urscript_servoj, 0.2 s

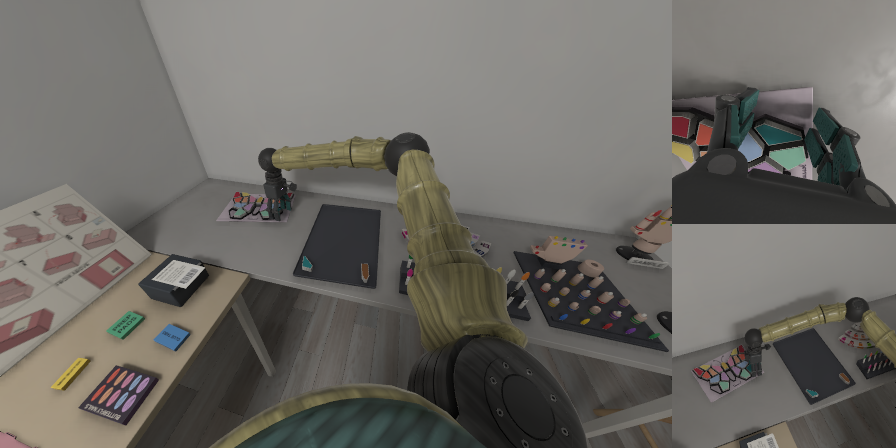R joints 104 45 65 79 -77 -77 3, 880 -357 829, 1 0 -100, -46 89 -1, 72. Torso joints 528. Base. Head -39 39. Camera 118 -54 1389, 61 -49 -62, -62 -78 0
servoj([1.8182, 0.7793, 1.1325, 1.3764, -1.3503, -1.3496, 0.0532])
rq_move(90)
set_torso([0.528])
set_base([0.000, 0.000, 0.0000])
set_head([-0.6722, 0.6741])

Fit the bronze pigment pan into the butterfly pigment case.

servoj([1.8214, 0.7792, 1.1321, 1.3752, -1.3482, -1.3530, 0.0513])
rq_move(77)
set_base([0.000, 0.000, 0.0001])
set_head([-0.6705, 0.6741])
